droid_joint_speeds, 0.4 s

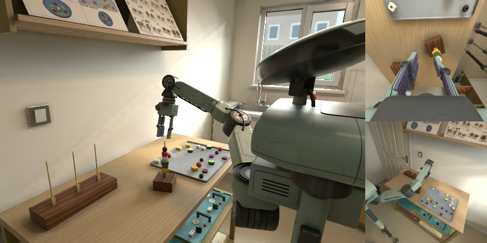R joints 67 112 -75 65 -62 111 -80, 716 -253 237, 1 21 -98, -100 2 0, 38. Torso joints 617. Base. Camera 128 550 574, 50 -82 -27, -85 -52 1

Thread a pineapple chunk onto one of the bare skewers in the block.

[0.25, -0.08, -0.04, 0.44, -0.35, -0.12, -0.62, 0.68, 0.000, 0.000, 0.000, 0.000]
